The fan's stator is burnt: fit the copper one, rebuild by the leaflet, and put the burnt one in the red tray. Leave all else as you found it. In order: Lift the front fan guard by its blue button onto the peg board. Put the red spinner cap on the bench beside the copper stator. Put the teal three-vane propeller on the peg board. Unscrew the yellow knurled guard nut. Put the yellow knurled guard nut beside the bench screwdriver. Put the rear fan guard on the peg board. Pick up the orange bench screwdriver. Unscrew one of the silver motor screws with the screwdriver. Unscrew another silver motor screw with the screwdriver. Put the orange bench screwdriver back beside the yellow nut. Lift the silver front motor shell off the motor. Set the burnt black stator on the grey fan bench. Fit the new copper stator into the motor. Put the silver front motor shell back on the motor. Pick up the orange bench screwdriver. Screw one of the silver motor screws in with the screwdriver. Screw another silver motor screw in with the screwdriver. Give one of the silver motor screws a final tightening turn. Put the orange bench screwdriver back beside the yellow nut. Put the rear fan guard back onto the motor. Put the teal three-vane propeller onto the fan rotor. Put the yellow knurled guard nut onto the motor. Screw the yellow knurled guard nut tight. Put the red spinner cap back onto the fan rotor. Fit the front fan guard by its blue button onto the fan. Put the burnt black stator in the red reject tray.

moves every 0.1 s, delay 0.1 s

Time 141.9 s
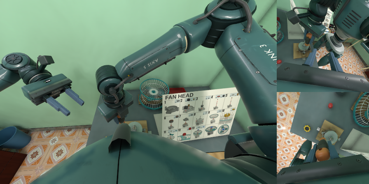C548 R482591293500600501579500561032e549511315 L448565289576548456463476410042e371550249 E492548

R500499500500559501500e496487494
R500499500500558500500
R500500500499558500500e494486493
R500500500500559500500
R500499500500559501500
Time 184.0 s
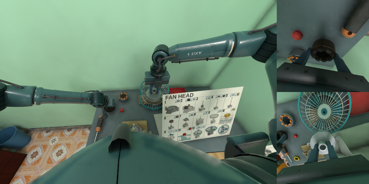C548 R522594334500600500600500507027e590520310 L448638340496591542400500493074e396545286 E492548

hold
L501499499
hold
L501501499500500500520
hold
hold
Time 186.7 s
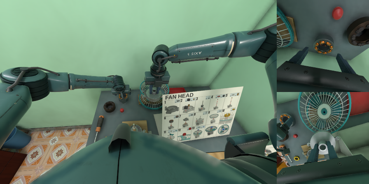C548 R522594334500600500600500507027e590520310 L470630361495590542401500490094e420546298 E492548

L498523505
L500519502
L500510500
hold
hold
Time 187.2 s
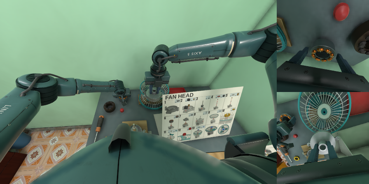C548 R522594334500600500600500507027e590520310 L470638363495590542401500490094e422551298 E492548

hold
L500500500500499500460
L500500500500499500460
L501500500500500500460
L501500500500500500460
L500500500500500500460
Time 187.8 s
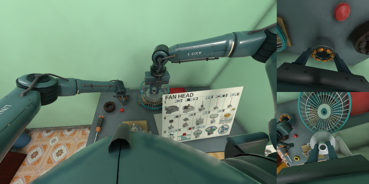C548 R522594334500600500600500507027e590520310 L470638363495590542401500489074e422551298 E492548

L500500500500500500490
L500498500500500500490
L500487500500500500490
L500473500500501500500
L500457501500502500500
L500448500500504500500e486469499
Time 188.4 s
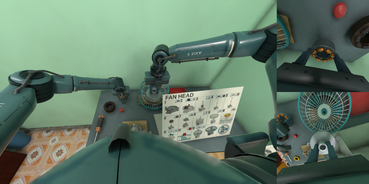C548 R522594334500600500600500507027e590520310 L470631362496591542400500490074e421548298 E492548

L501445500500505500500e487465498
L501446498500506500500e489468497
L504450490500506500500e487471494
L508456480500506500500e488473493
L513472466500506500500e488482493
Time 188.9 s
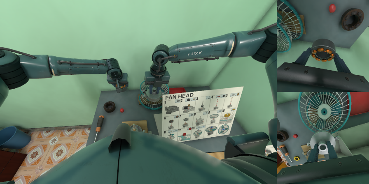C548 R522594334500600500600500507027e590520310 L472602358500591541400500502074e412528296 E492548

L517486456500506500500e490488494
L517496451500506500500e494492496
L517498452501506500500e499492498
L518499450500506500500
L519498450500506499500
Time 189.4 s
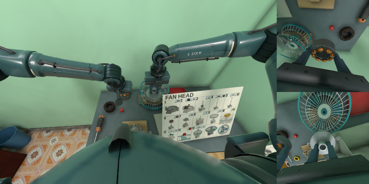C548 R522594334500600500600500507027e590520310 L481599332505591541401500513074e410524294 E492548

L518498450500506499500
L518499450500506500500
L518499451500506500500
L518499452500506500500
L516503457500505500500
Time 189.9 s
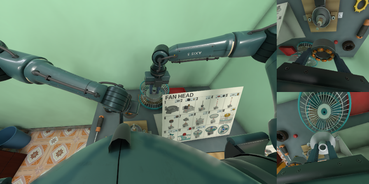C548 R522594334500600500600500507027e590520310 L491599308510591541403500523074e414524296 E492548

L513506465500504500500
L507504480500503500500
L502501493
hold
hold
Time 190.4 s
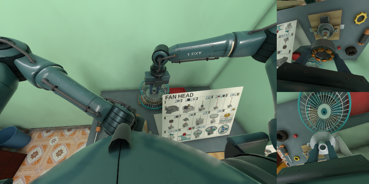C548 R521594334500600500600500507027e590520310 L495601295512591540404500529074e423526299 E492548

hold
hold
L500509500
L500520500
L500528499
L500531499
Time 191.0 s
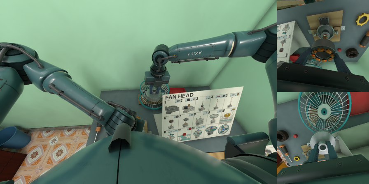C548 R522594334500600500600500507027e590520310 L495609296512591541404500528074e424532300 E492548

L500529499
L500523499
L500512499
L500502499
hold
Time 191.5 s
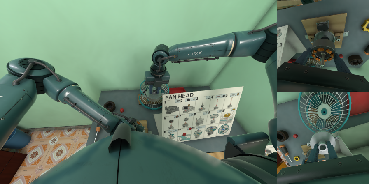C548 R522594334500600500600500507027e590520310 L495620296512591540404500529074e426540300 E492548

hold
L499500500
L499502499
L500503499
L500503500
L500504500
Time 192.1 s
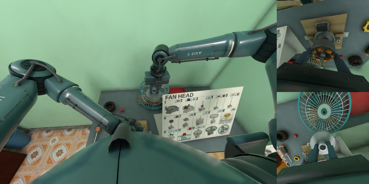C548 R522594334500600500600500507027e590520310 L495622296512591540404500529074e426541300 E492548

L500504499
L500504499
L500503499
L500504499
L500504500
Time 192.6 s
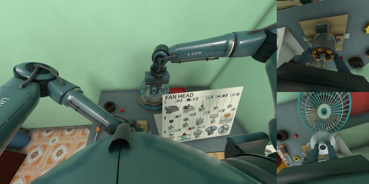C548 R522594334500600500600500507027e590520310 L495625295512591540404500529074e426543300 E492548

L500504500
L500503500
L500503499
L500504499
L500504499
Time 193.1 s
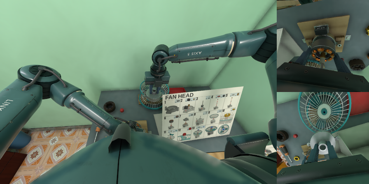C548 R522594334500600500600500507027e590520310 L495628295512591540404500528074e427545300 E492548

L500504500
L500504500
L500503500
L500503499
L500504499
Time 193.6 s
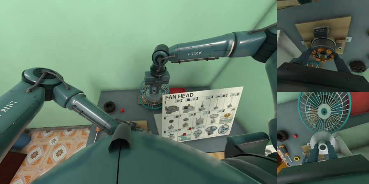C548 R522594334500600500600500507027e590520310 L495631296512591540404500529074e427547300 E492548

L500504499
L500504500
L500504500
L500498500500500500500
hold
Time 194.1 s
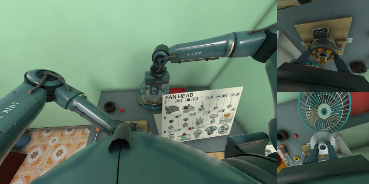C548 R522594334500600500600500507027e590520310 L495632296512590541404500529074e427548300 E492548

hold
hold
hold
hold
L500500500500500500514
hold
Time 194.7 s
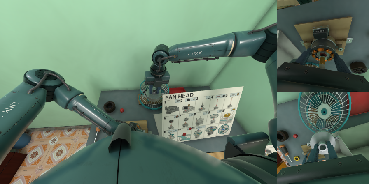C548 R522594334500600500600500507027e590520310 L495632296512590541404500529077e427548300 E492548

hold
hold
L500494499
L500478499
L500463500
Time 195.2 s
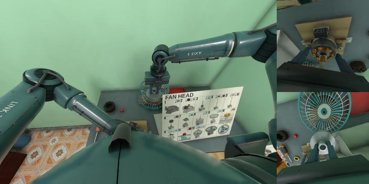C548 R522594334500600500600500507027e590520310 L495630296512591541404500528088e427547300 E492548

L499452500
L498449499499496499500
L495454500497488495500
R497499496 L489466501494478491500
R489500485 L479486503491466488500
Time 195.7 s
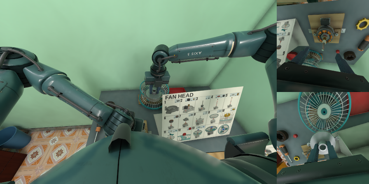C548 R521594334500600500600500507027e590520310 L494605296512591540401506516088e422532300 E492548

R481500474 L473503503490458486500
R476500465 L471513503489456485500
R473500461 L472517503490456486500
R472501459 L472518503490455488500
R472501459e471494508 L472518503490455489500
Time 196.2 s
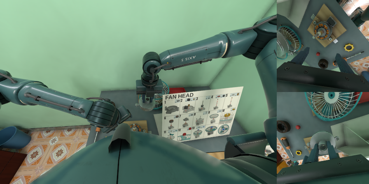C548 R508595315501600501600499507027e580518314 L477609297508595529431526432088e399544288 E492548

R473501460e468494507 L472518503491455489500
R474501461e466495506 L472518503491454490500
R476501465 L473517504491454492500
R482500473 L473517503491454493500e482511478
R491500487 L473517503492454494500e484509479
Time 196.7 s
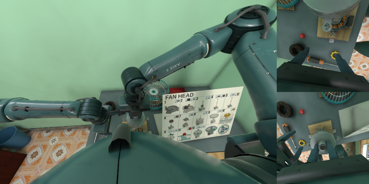C548 R496596295501600501600499507027e563515317 L462619299505598517514517402088e387553275 E492548

L473517503493454495500e485508479
L473517503493454495500
L472517503493453496500
L472517503493453498500
L473517503494453499500
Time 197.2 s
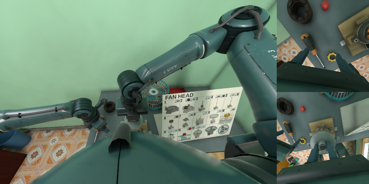C548 R495596294500600500600500507027e562516317 L446629300502600507587502450088e380558264 E492548

L473517504494454500500e494504488
L477514503495462500500e495501491
L488507501498480500500
hold
L501499500500500500500
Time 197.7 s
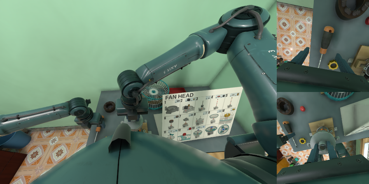C548 R495596294500600500600500507027e562516317 L437635301500600501600500502088e378559259 E492548

hold
hold
L500500500
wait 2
L500500500500500500460
L500500500500500500460
L500500500500500500460
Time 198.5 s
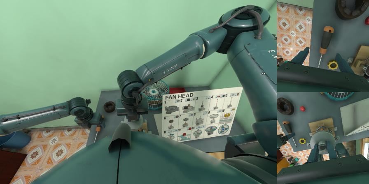C548 R495596294500600500600500507027e562516317 L437634301500600500600500501081e378559260 E492548

L500500500500500500466
hold
hold
hold
hold
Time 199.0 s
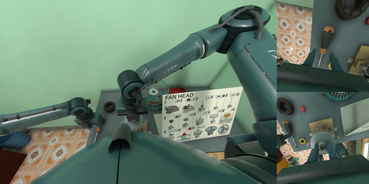C548 R495596294500600500600500507027e562516317 L437634301500600500600500501042e378559260 E492548

R500503500 L500505500
R500513500 L501517499500501500500
R500524500 L502525499500502500500
R500532500 L501524499
R500534499 L500518499
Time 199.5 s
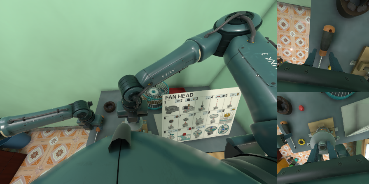C548 R495602295501600500600499507027e561519318 L438641301500600500600500500042e380562260 E492548

R500529499 L500509500
R501522500
R501510500
hold
R500499500
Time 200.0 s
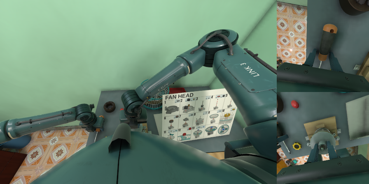C548 R495615294500600500600500507027e558528319 L438646301500600500600500499042e381564260 E492548

hold
R500501500
R500503500
R500504500
R500504500
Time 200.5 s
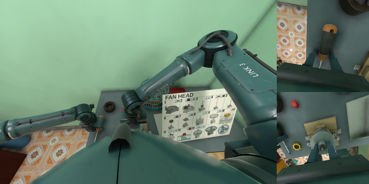C548 R495616294500600500600500507027e558528319 L438646301500600500600500499042e381564260 E492548

R500505500
R500505500
R500504500
R500504500
R500505499
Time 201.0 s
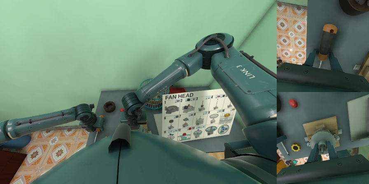C548 R495619295500600500600500507027e557530320 L438646301500600500600500499042e381564260 E492548

R500505499
R500505500
R500505501
R500505500
R500505500
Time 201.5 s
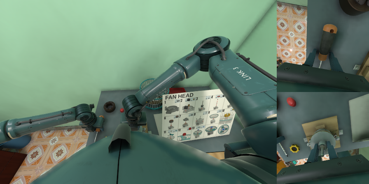C548 R495622294500600500600500507027e557532320 L438646301500600500600500499042e381564260 E492548

R500504500
R500504500
R500504500
hold
R500500500
hold
